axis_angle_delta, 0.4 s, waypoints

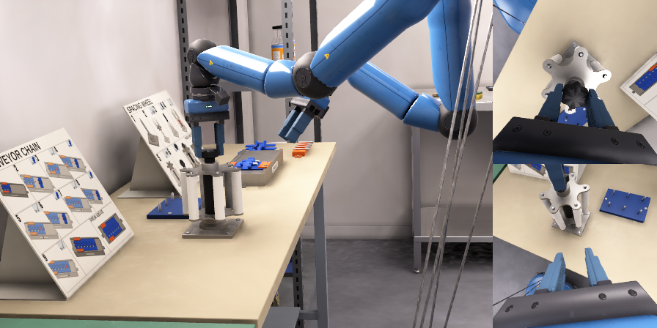R 437 -198 208, 53 33 -78, 53 -85 0, 36. L 608 -80 193, 0 1 -100, 87 49 0, 42. Base. Camera 145 1691 517, 20 -96 -19, -98 -20 -5

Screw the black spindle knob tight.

right position: 0.0 0.0 0.0
left position: 0.0 -0.1 0.1; rotation: -0.01 0.01 -1.00 46.0; gripper: 3.1
base: 0.0 0.0 0.0
